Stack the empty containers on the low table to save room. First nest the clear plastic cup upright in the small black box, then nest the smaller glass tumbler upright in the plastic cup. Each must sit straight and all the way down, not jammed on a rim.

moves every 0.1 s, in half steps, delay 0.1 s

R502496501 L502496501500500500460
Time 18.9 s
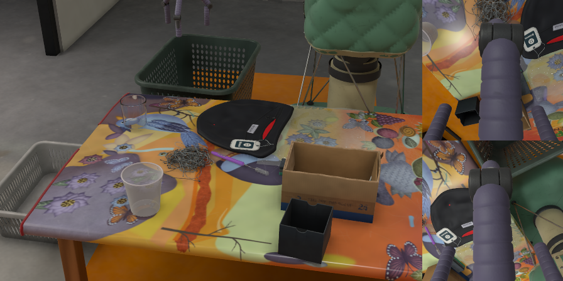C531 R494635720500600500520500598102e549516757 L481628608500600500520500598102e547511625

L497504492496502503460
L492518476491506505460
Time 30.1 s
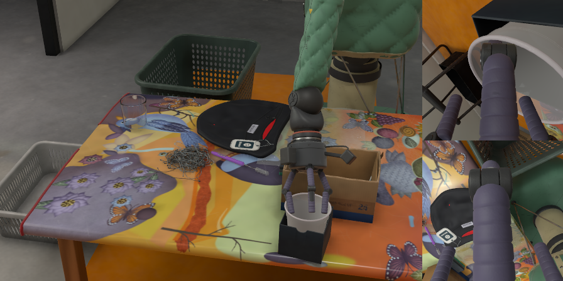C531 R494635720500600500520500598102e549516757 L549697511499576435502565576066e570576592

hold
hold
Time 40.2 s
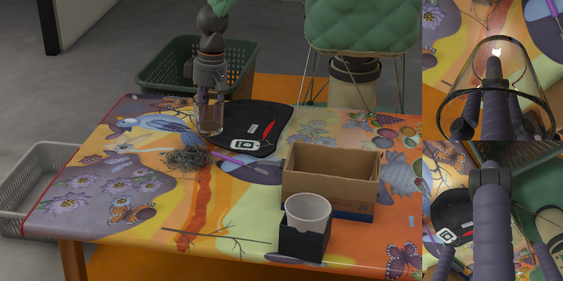C531 R494635720500600500520500598102e549516757 L498677580493600493569510572027e544541606

L585494395498490499500
L584494396500490500500
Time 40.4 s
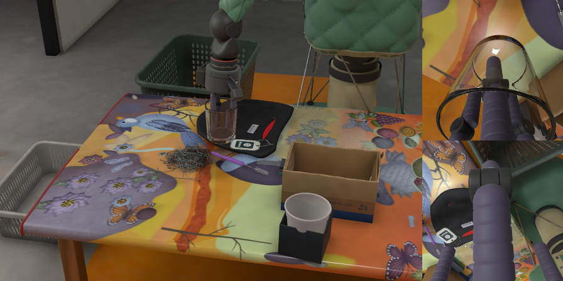C531 R494635720500600500520500598102e549516757 L506677570493599493566510574027e549542602

L584494396500490500500
L586494397500490500500
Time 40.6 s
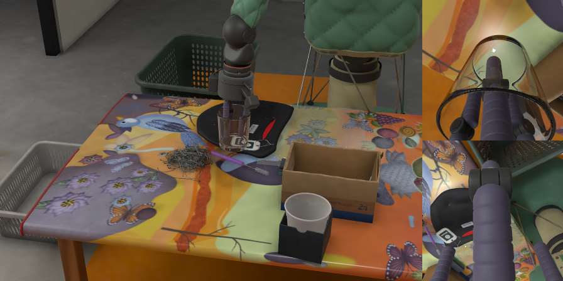C531 R494635720500600500520500598102e549516757 L513677560493600493564510576027e553543598

L586494397498490499500
L586494397498490499500
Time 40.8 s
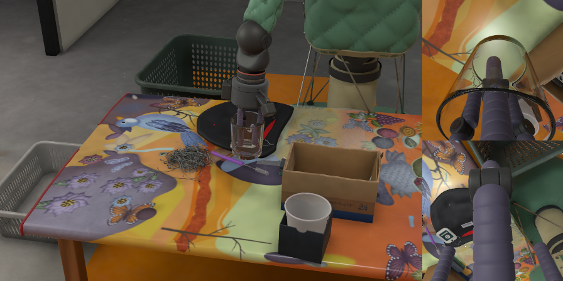C531 R494635720500600500520500598102e549516757 L521677551494600493562510578027e558544594

L584494396500490500500
L585496395500490500500
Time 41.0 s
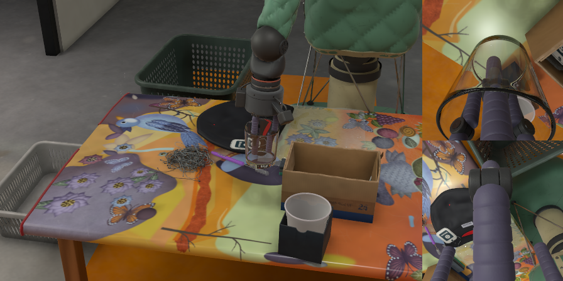C531 R494635720500600500520500598102e549516757 L528677541494600492559510580027e562547591

L584498396500490500500
L582508400498490499500
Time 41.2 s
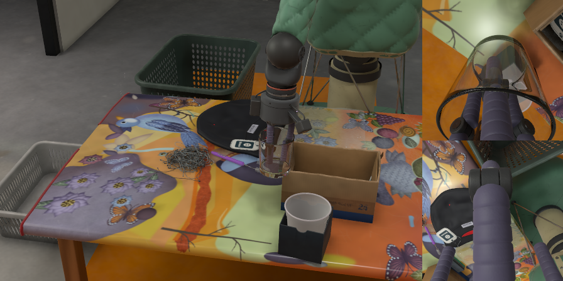C531 R494635720500600500520500598102e549516757 L536677532494600493557509582027e567551588

L577514406498490499500
L564520424
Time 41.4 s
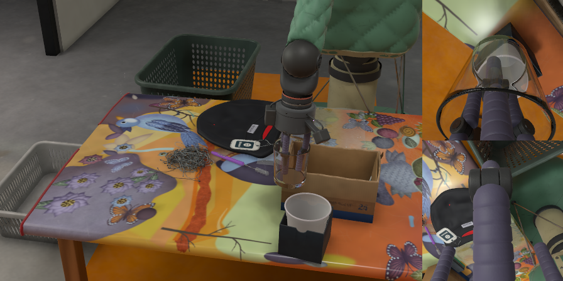C531 R494635720500600500520500598102e549516758 L543679523495600492554509584027e570556585

L547516445
L528508471497498501500
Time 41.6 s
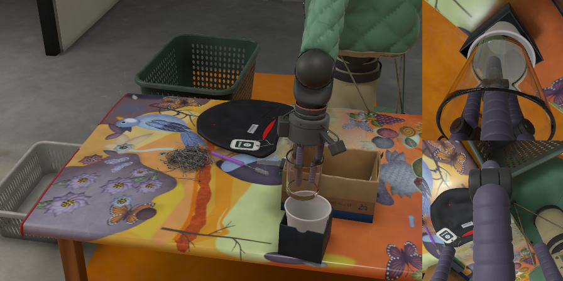C531 R494635720500600500520500598102e549516758 L548681517495600493553509584027e573562584

hold
hold
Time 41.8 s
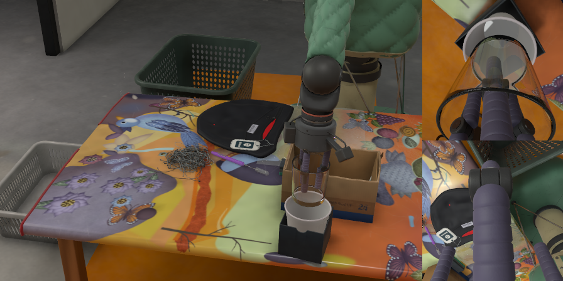C531 R494635720500600500520500598102e549516758 L549682516495600492553510584027e574563583

L502494501500500500500
hold
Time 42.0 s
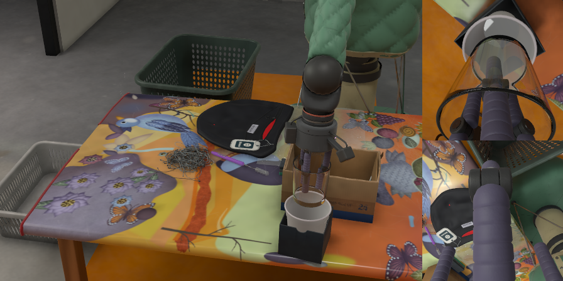C531 R494635720500600500520500598102e549516758 L549682516495600492552510585027e574563583

hold
hold
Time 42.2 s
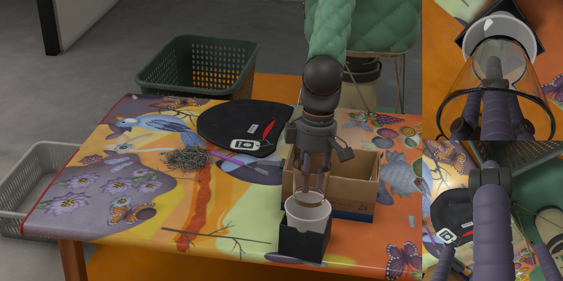C531 R494635720500600500520500598102e549516757 L549682515495600492553510585027e574563583

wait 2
L500510500
L500528500
L500552500
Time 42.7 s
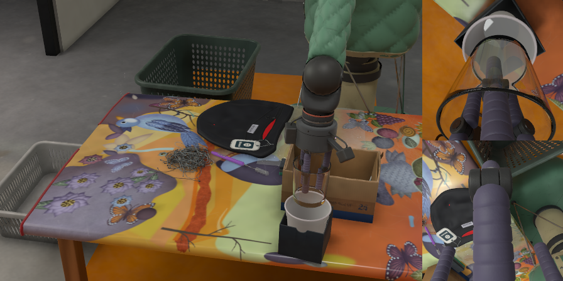C531 R494635720500600500520500598102e549516757 L549683515495600492553510584027e574566583

L502566501
L502574501
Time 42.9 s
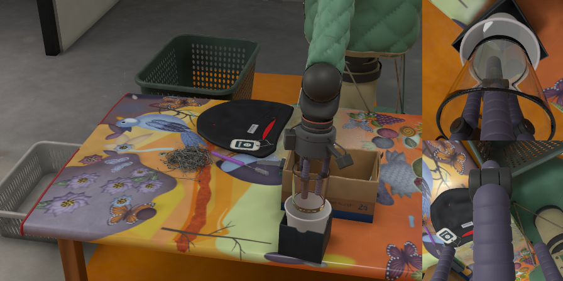C531 R494635720500600500520500598102e549516757 L549688515495600492553510584027e574572583

L501576503
L501570503
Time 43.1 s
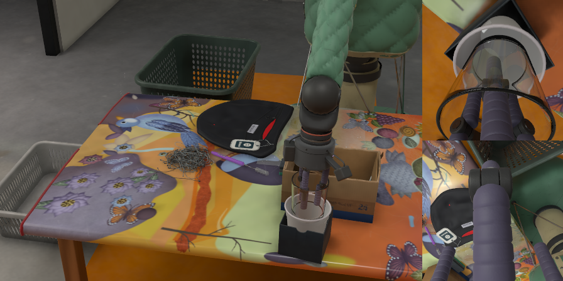C531 R494635720500600500520500598102e549516758 L549696515495600492553509585027e574581584

L502562501
L502544501
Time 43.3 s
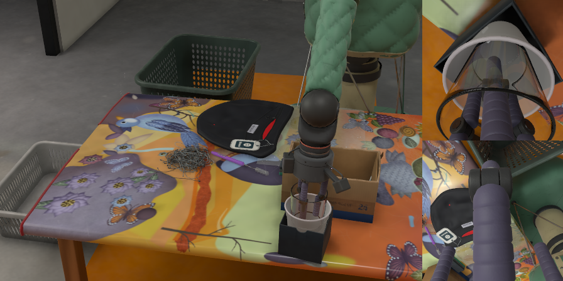C531 R494635720500600500520500598102e549516758 L549703515495600492553509585027e574588585

L501530503
L501518503
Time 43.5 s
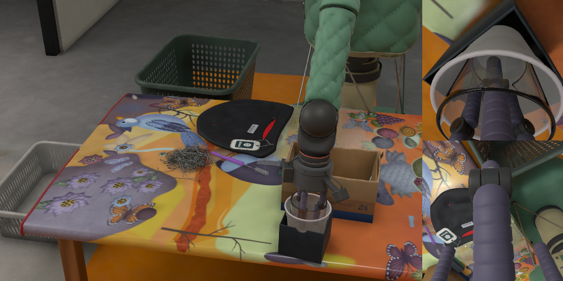C531 R494635720500600500520500598102e549516758 L549707515495600492553509585027e574593586

L502514501
hold
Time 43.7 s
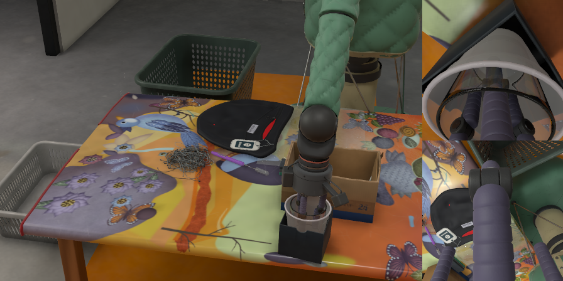C531 R494635720500600500520500598102e549516758 L549709515495600492553510585027e574596587

L502500501
hold
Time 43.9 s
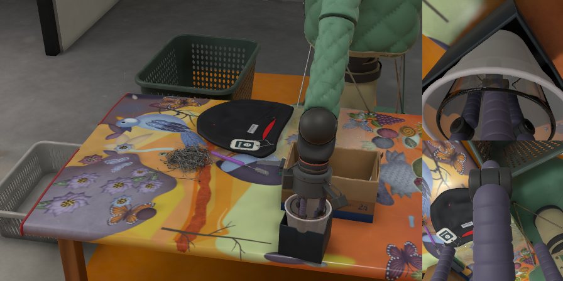C531 R494635721500600500520500598102e549516757 L549710515495600492553510585027e574597587

hold
hold
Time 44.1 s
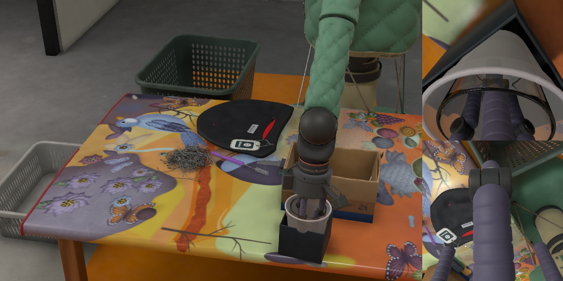C531 R494635720500600500520500598102e549516757 L549710515495600492553510585027e574597587

L501500503500498500490
L501500503500498500490
L501500503500500500490
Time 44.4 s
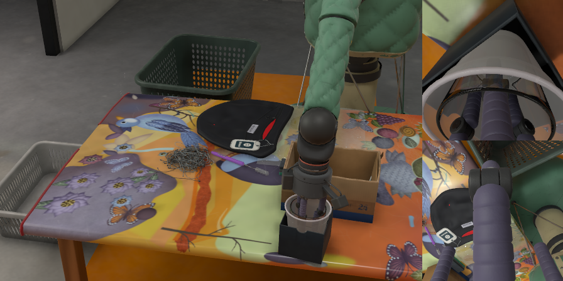C531 R494635720500600500520500598102e549516757 L549710515495600492552509585027e574598587

hold
hold
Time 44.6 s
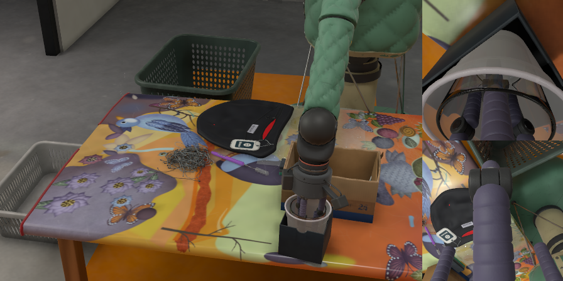C531 R494635720500600500520500598102e549516757 L549711515495600492552509585017e574598587

L503494504500500500496
hold
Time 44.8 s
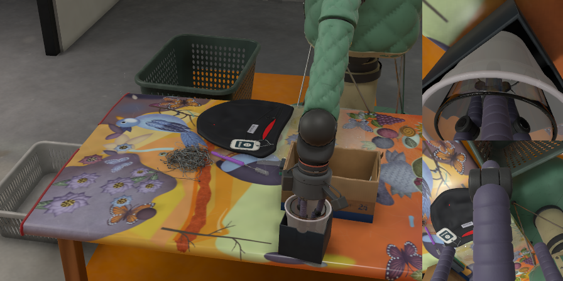C531 R494635720500600500520500598102e549516757 L549711515495600492552509585017e574598587

hold
L501496503
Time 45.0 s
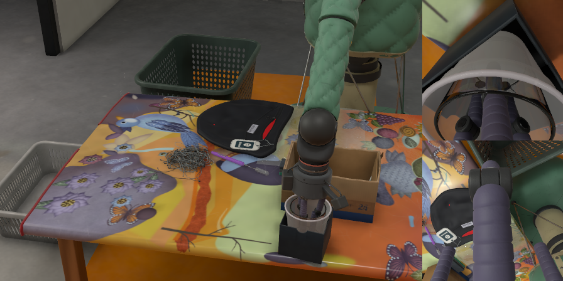C531 R494635720500600500520500598102e549516757 L549710515495600492552509585013e574598587

hold
L501494503
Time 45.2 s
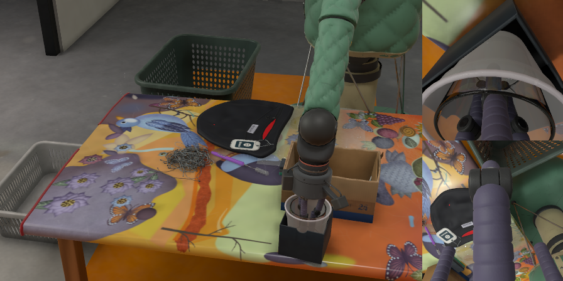C531 R494635720500600500520500598102e549516757 L549711515495600492552509585013e574598587

L501480503
L503460504
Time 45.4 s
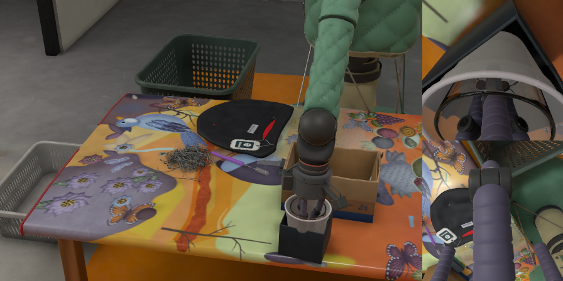C531 R494635720500600500520500598102e549516757 L549710515495600492552509585013e574597587

L505430507
L506404510500500500540
